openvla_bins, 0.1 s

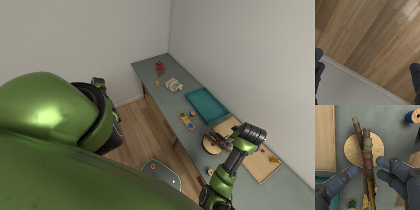R 443 222 658, -6 60 80, -77 48 -42, 26, tips 0 -22 145, 12 21 147, -12 21 147. L -485 7 943, 0 57 82, -53 70 -48, 126, tips 0 75 145, 12 -74 147, -12 -74 147. Base. Camera 876, 0 -56 -83

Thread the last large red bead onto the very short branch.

140 133 123 132 131 131 54 128 127 128 128 129 128 128 129 128 128 128 128 128 128 128 255 128 128 128 128 128 128 128 128 128 128 128 128
